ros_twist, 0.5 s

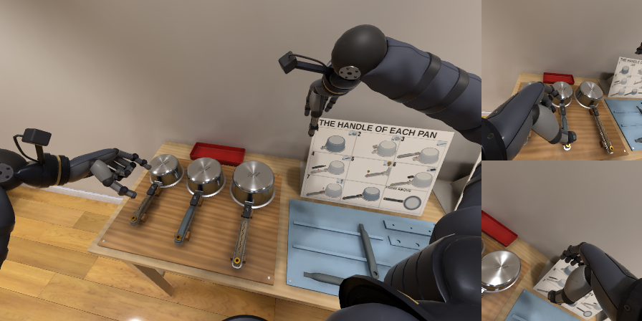R 455 -368 1133, 0 0 -100, 84 -54 0, 72, tips 15 4 124, 21 90 126, 4 90 125, -12 91 122, -28 91 109. L 504 76 1054, -35 -64 -69, -91 41 9, 52, tips 15 -1 124, 16 -92 125, 6 -44 74, -10 -40 66, -22 -39 60. Base. Head -23 46. Camera 125 -31 1433, 64 -27 -72, -39 -92 0

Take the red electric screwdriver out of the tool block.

right_twist: {linear: {x: -0.072, y: -0.227, z: -0.026}, angular: {x: 0.00, y: -0.01, z: -0.43}}
right_gripper: {position: 0.072}
right_thumb: {thumb_x: 0.000, thumb_y: 0.000, thumb_z: 0.000}
right_index: {index_x: 0.000, index_y: 0.000, index_z: 0.000}
right_middle: {middle_x: 0.000, middle_y: 0.000, middle_z: 0.000}
right_ring: {ring_x: 0.000, ring_y: 0.000, ring_z: 0.000}
right_little: {little_x: 0.000, little_y: 0.000, little_z: 0.000}
left_twist: {linear: {x: 0.022, y: -0.207, z: -0.046}, angular: {x: -0.55, y: 0.16, z: -0.26}}
left_gripper: {position: 0.052}
left_thumb: {thumb_x: 0.000, thumb_y: 0.000, thumb_z: 0.000}
left_index: {index_x: 0.000, index_y: 0.000, index_z: 0.000}
left_middle: {middle_x: 0.000, middle_y: 0.000, middle_z: 0.000}
left_ring: {ring_x: 0.000, ring_y: 0.000, ring_z: 0.000}
left_little: {little_x: 0.000, little_y: 0.000, little_z: 0.000}
cmd_vel: {linear: {x: 0.000, y: 0.000}, angular: {z: 0.000}}
head: {pan: 0.00, tilt: 0.00}
